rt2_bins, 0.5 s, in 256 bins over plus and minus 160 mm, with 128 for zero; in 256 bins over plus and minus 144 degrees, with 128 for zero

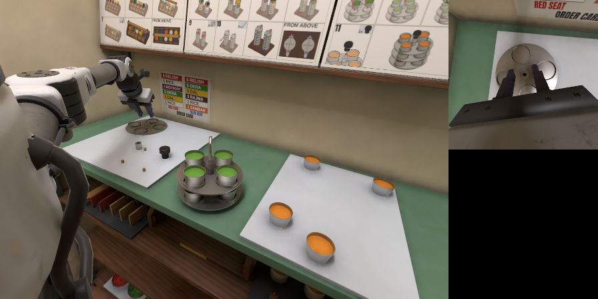R 852 545 66, 50 19 -85, 36 -93 1, 36. Camera 274 -114 364, 78 40 -48, 48 -88 5

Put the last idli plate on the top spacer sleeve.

0 127 130 101 128 128 128 186
